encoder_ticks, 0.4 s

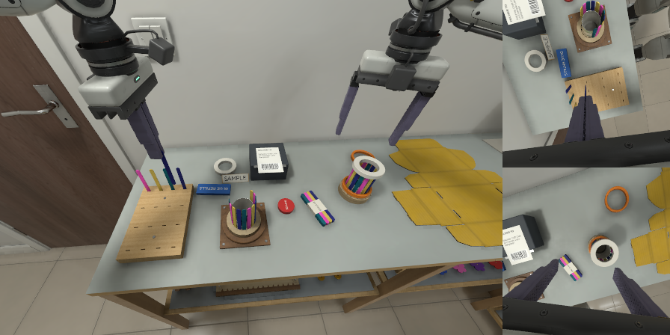R joints 113 51 -100 85 -76 99 -119, 501 -319 1047, 0 0 -100, -45 -89 0, 108. L joints 125 30 -116 90 120 -84 -47, 483 160 1049, 0 0 -100, -99 13 -1, 1. Torso joints 351. Base. Camera 150 -8 1321, 70 -7 -72, -11 -99 0
3333,2625,908,3016,1180,3176,695,108,3475,2395,723,3074,3414,1094,1518,1,351,0,0,2048

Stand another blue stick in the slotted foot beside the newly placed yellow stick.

3333,2625,908,3017,1180,3176,695,108,3465,2227,786,2949,3466,1055,1471,0,351,0,0,2048
